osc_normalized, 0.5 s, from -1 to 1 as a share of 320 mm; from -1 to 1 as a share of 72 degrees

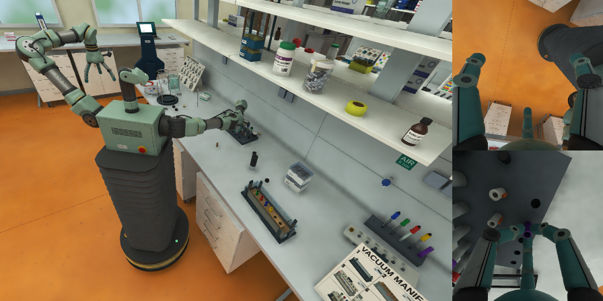R 549 -557 954, 0 0 -100, -47 88 0, 10, tips 0 -14 146, 12 7 146, -11 6 146. L 319 320 1366, 0 0 -100, 0 -100 0, 142, tips 0 82 147, 71 -41 147, -71 -41 147. Base. Camera -842 -487 1903, 77 0 -64, 9 -99 11

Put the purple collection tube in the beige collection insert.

[-0.005, -0.001, 0.120, 0.000, 0.000, 0.000, 1.00, 0.000, 0.000, 0.000, 0.000, 0.000, 0.000, 0.000, 0.000, 0.000, 0.000, 0.000, 0.000, 0.000, 0.000, 0.000, -1.00, 0.000, 0.000, 0.000, 0.000, 0.000, 0.000, 0.000, 0.000, 0.000, 0.000, 0.000, 0.000]
